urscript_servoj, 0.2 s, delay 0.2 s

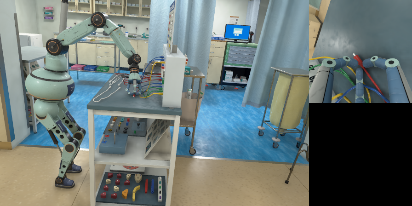R joints 9 44 89 -53 41 -64, 553 -226 868, 8 -56 -82, -10 82 -57, 14, tips 0 -15 133, 13 7 133, -15 6 133. Torso joints 274. Base. Camera 658 -1708 1336, 2 94 -33, 100 0 7
servoj([0.1526, 0.7711, 1.5543, -0.9237, 0.7140, -1.1167])
rq_move(229)
set_thumb([0.000, -0.015, 0.133])
set_index([0.013, 0.007, 0.133])
set_middle([-0.015, 0.006, 0.133])
set_torso([0.274])
set_base([0.000, 0.000, 0.0000])

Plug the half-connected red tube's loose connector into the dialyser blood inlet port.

servoj([0.1517, 0.7847, 1.5420, -0.9261, 0.7261, -1.1196])
rq_move(255)
set_thumb([0.000, -0.014, 0.133])
set_index([0.008, 0.004, 0.133])
set_middle([-0.007, 0.004, 0.133])
set_base([0.000, 0.000, -0.0002])
